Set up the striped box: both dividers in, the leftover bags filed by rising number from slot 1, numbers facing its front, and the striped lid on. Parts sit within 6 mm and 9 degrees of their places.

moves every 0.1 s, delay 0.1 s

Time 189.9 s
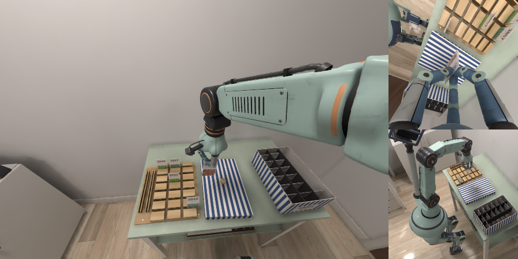C539 R523601323499600499490500600000t500491646i506504645m494504646e553512245

R563500501
R564500502
R564501502
R565501501500499498500
R564501501
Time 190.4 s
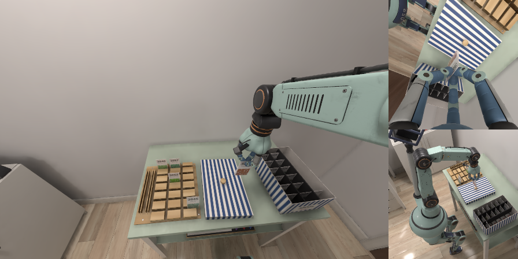C539 R557601323499600500490500599000t500491646i506504645m494504646e552511242

R564501501
R565501502
R565501502499499499500
R565501501
R565501501
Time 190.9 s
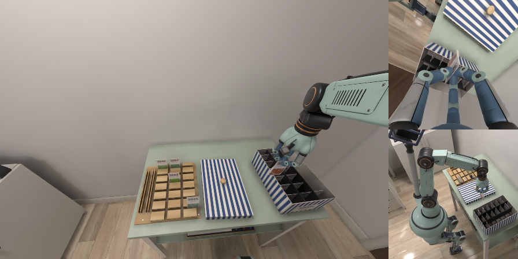C539 R588601324499600499488501599000t500491646i506504645m494504646e554512249

R564502501
R563504501
R560508501
R548513501
R535516501
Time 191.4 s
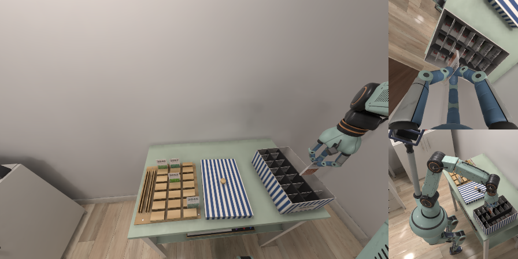C539 R624603324499600499488501599000t500491646i506504645m494504646e569518264

R519514501
R508510500
R502506500500499499500
R501504500
R500502500500500499500
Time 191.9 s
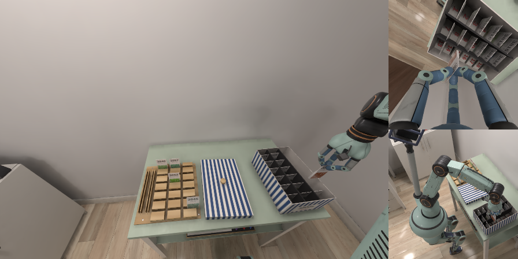C539 R631608325500600499487501599000t500491646i506504645m494504646e573520266

hold
hold
R500503501500499499500
R501507501501498498500
R501512500501498497500
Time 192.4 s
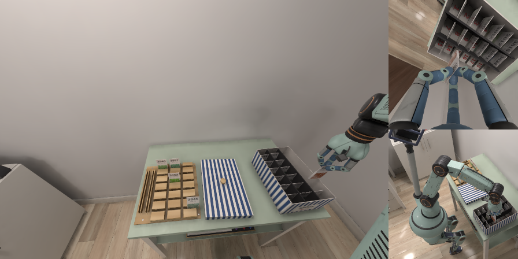C539 R631609325501600499487501599000t500491646i506504645m494504646e573520266

R500515500500498496500
R500520500
R500525500
R500529500
R500532500
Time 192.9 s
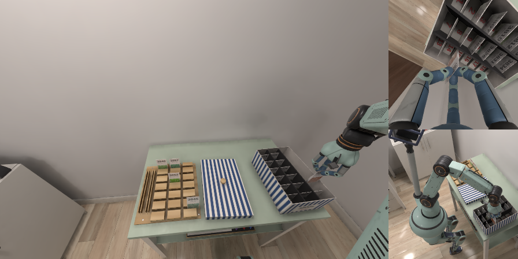C539 R631620325506600499484502599000t500491646i506504645m494504646e574522269

R500530500
R500526500
R500521500
R500517500
R500511500
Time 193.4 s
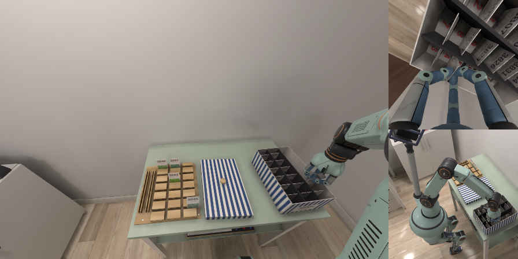C539 R631634325505600499484502599000t500491646i506504645m494504646e578525273

R500507500
R500504500
R500503500
hold
hold
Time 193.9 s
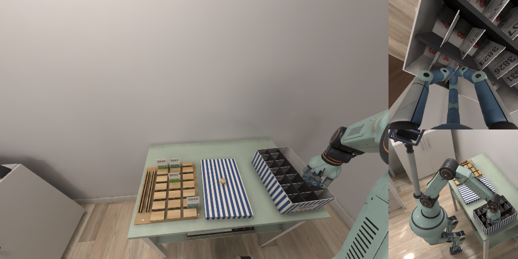C539 R631638325506600499484502599000t500491646i506504645m494504646e578526274

hold
hold
hold
hold
hold
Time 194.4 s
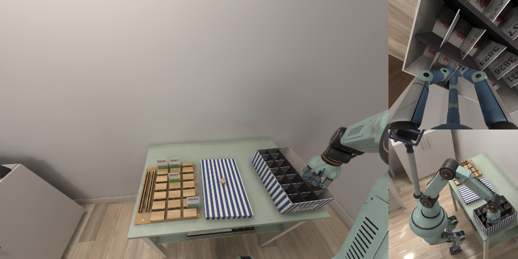C539 R631638325506600499484502599000t500491646i506504645m494504646e578526274

hold
R500499500t500505497i494496496m506496496
R500498500t500501499i498499499m502499499
R500496500t500498500i501501500m499501500
R500494500t500497500i503502500m497502500
